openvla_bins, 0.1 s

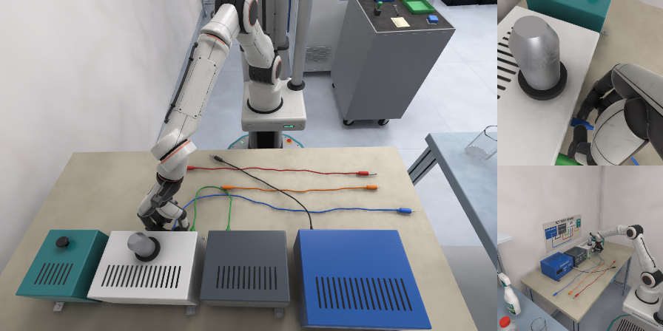R -219 205 697, 32 81 49, -93 16 34, 0, tips 23 52 153, 27 80 156, 9 64 90, -14 61 80, -31 59 73. Base. Camera 1564, -6 -58 -81

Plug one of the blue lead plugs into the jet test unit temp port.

128 129 127 128 128 128 0 128 128 128 128 128 128 128 128 128 128 128 128 128 128 128 128 128 128
